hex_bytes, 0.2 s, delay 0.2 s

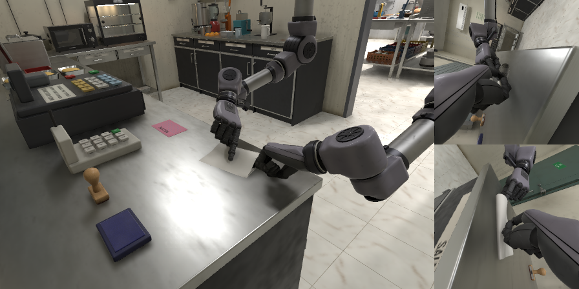R -13 361 613, -44 83 -35, 32 -22 -92, 0, tips 33 78 94, 26 107 124, 5 40 64, -11 37 59, -27 36 54. L 83 372 467, -60 80 -1, 35 25 -90, 0, tips 33 -78 95, 26 -110 121, 5 -40 64, -11 -37 59, -27 -36 54. Base. Camera 1229, -3 49 87, 100 6 0

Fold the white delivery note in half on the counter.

80280280B7FC7F8803FFF8008008007FC7F38038008008008008008008008008007CB810767800805811FFF800800800800800800800800800800800800800800800800800800
